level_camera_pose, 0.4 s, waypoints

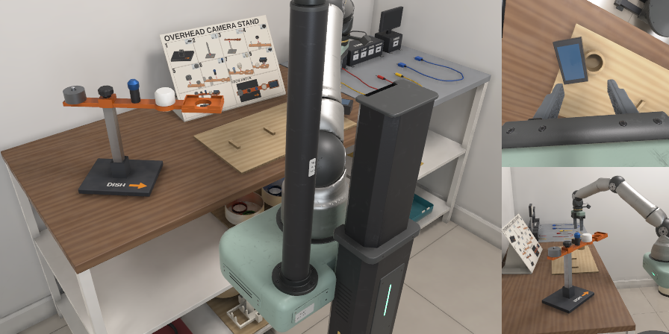R 263 652 1483, -2 100 -3, -41 -3 -91, 64. Base. Camera 809, -1 56 83, 100 1 0
R566663621498600497459497409064 B500500500

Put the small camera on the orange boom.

R572674625498600497465496406064
